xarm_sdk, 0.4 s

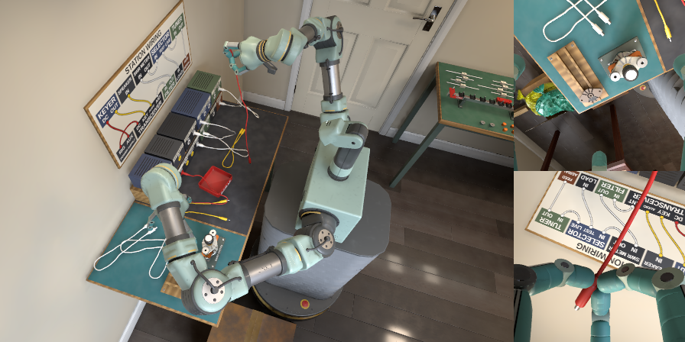R 457 -204 573, 79 -29 -53, 36 93 2, 4, tips 0 -14 133, 5 4 132, -8 6 132. L 458 282 310, 0 0 -100, 0 -100 0, 142, tips 0 82 147, 71 -41 147, -71 -41 147. Base. Camera 152 599 1190, 12 -55 -83, -95 -29 5
right.set_servo_cartesian([457.2, -204.4, 572.9, 178.3, 57.7, 157.7])
right.set_gripper_position(25)
right.move_thumb(0.0, -14.0, 132.7)
right.move_index(5.0, 3.7, 131.6)
right.move_middle(-8.1, 6.2, 131.7)
left.set_servo_cartesian([458.0, 281.9, 309.9, 179.9, 0.1, 0.1])
left.set_gripper_position(850)
left.move_thumb(0.0, 82.0, 146.6)
left.move_index(71.1, -41.0, 146.5)
left.move_middle(-71.1, -41.0, 146.5)
base.move(0.0, 0.0, 0.0)

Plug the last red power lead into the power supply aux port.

right.set_servo_cartesian([466.3, -207.8, 572.8, 178.3, 58.0, 157.6])
right.set_gripper_position(0)
right.move_thumb(0.0, -9.8, 130.4)
right.move_index(1.8, 0.6, 128.6)
right.move_middle(-5.1, 3.2, 129.4)
left.set_servo_cartesian([458.0, 282.2, 309.9, 179.9, 0.1, 0.1])
base.move(0.1, 0.0, 0.0)
